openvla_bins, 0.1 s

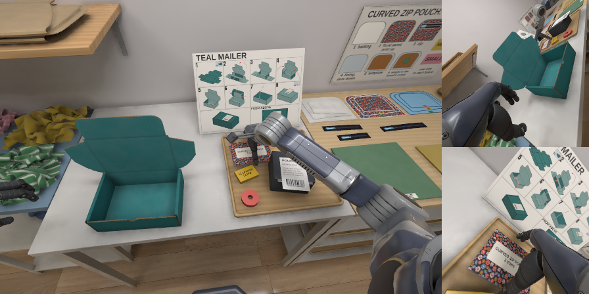R 109 5 740, 5 64 77, -16 -76 63, 96, tips 15 -18 121, 22 111 122, 4 113 124, -10 40 66, -21 39 60. L -457 138 458, 5 33 94, -57 79 -25, 48, tips 15 -15 124, 24 -78 126, 7 -78 125, -10 -41 66, -21 -39 59. Base. Head -7 49. Camera 1411, 0 -66 -75

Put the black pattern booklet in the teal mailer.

128 131 131 128 128 128 255 128 128 128 128 128 128 128 128 128 128 128 128 128 128 128 128 128 128 128 128 128 129 128 128 128 128 128 128 128 128 128 128 128 128 128 128 128 128 128 128 128 128
